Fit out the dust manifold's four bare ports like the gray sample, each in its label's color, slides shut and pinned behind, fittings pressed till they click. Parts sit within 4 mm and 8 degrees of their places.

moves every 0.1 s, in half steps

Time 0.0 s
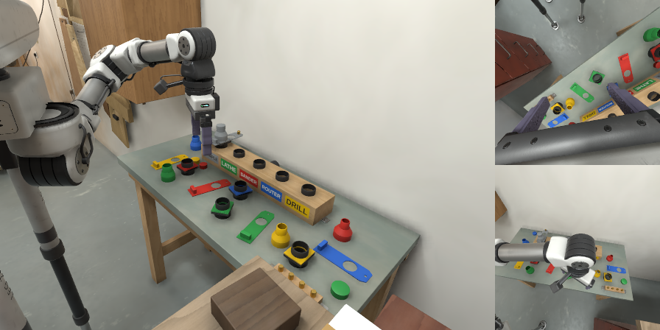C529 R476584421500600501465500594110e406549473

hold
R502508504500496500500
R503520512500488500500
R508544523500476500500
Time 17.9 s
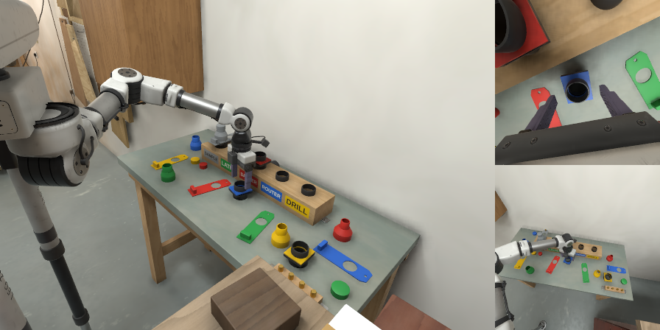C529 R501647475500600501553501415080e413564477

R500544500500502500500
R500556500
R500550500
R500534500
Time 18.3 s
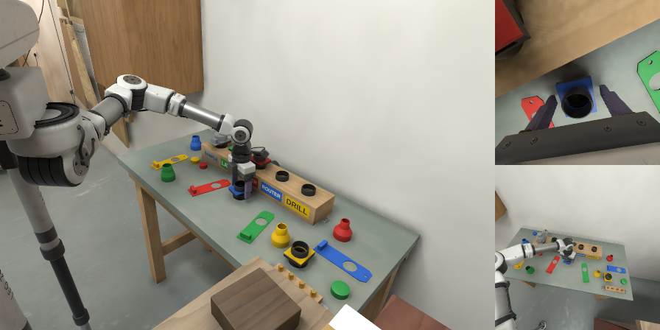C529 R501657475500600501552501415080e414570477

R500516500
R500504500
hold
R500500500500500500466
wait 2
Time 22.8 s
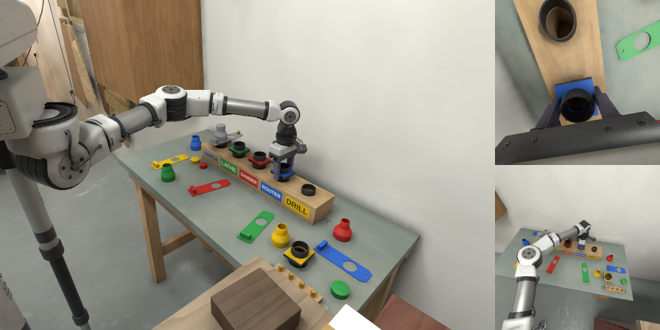C529 R537641479500600501428500431057e448574467

R500502500500500500508
hold
R500500500
hold
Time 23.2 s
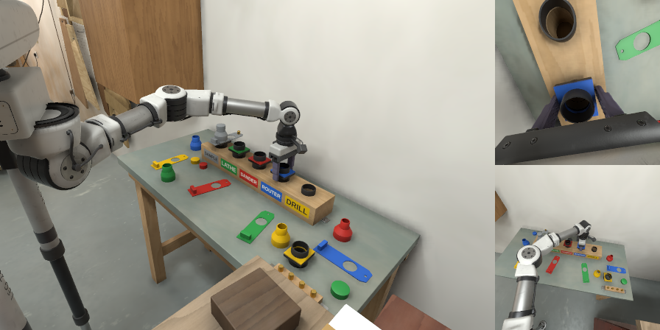C529 R537641479500600501428500431065e448574467

hold
hold
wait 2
R500484500500500500523
R500464500
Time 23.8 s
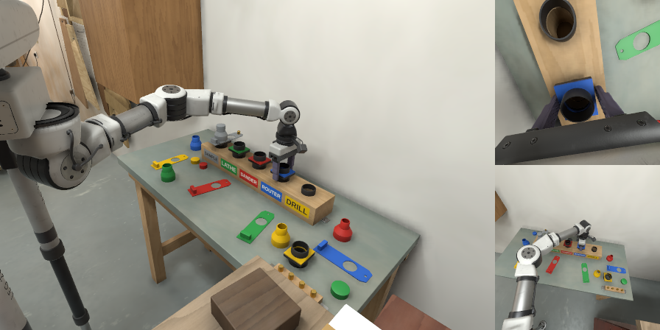C529 R537640479500600501428500431065e447573467

R500444500
R499434494
R502452475
R503478453
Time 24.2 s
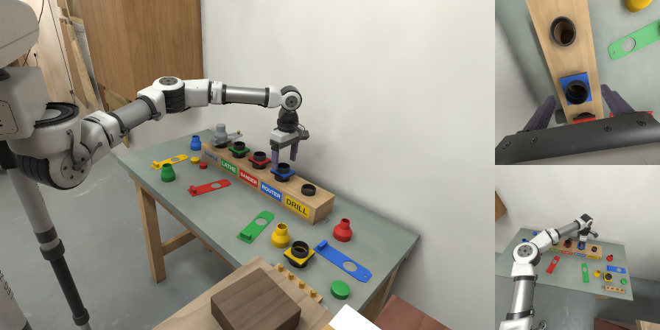C529 R537628477500600501428501431088e447567466

R507494420500498500500
R508498391
R509504371500498500500
R510512362498496501500
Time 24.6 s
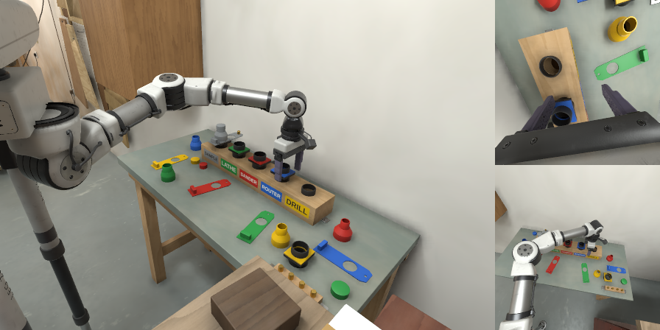C529 R539628455501600501429501430088e449564465

R511522361
R510530362500498500500
R509536360500498500500
R510538362498496501500
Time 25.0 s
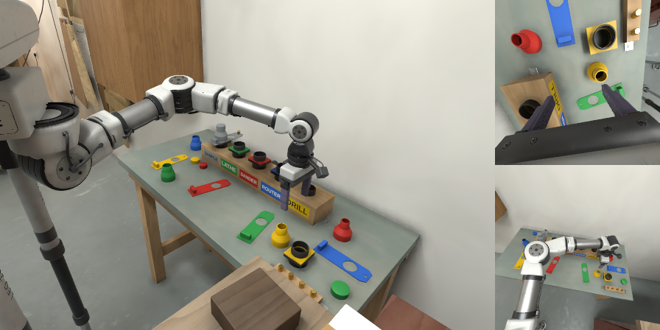C529 R541633425501600501431502428088e458565459

R509540375
R509540395500498500500
R505536425
R503534454
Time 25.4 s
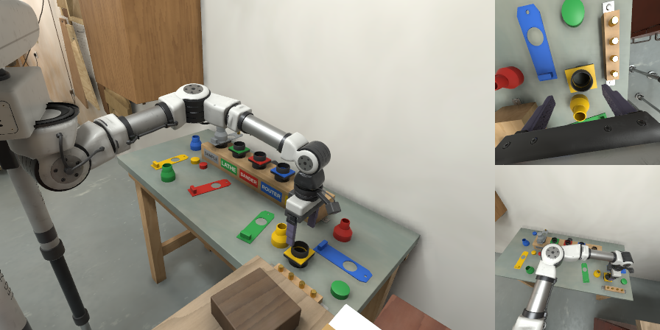C529 R543642402500600501432501427088e468568451

R502524479
R499514494
R500506500
hold
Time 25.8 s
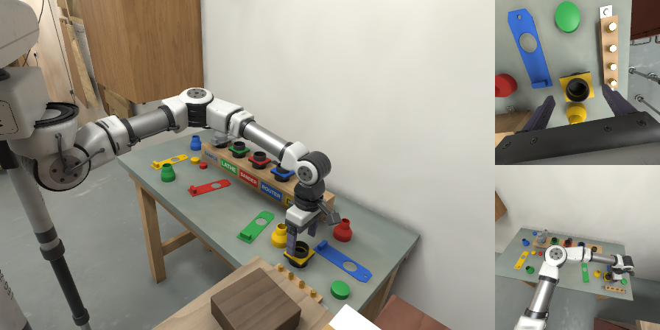C529 R543645399501600501432501427088e469570449

hold
hold
R500512500
R500526500
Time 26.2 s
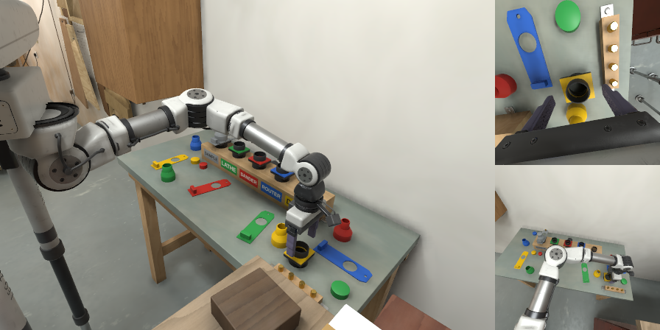C529 R543647399501600501432501427088e469571449

R500544500
R500556500
R500550500
R500534500
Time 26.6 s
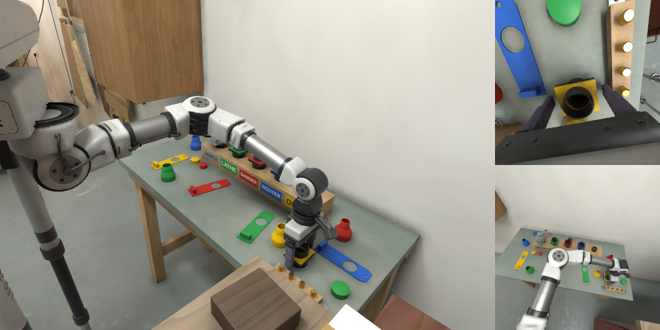C529 R543657399501600501432501427088e470576449

R500514500
hold
hold
R501500502500500500466
hold
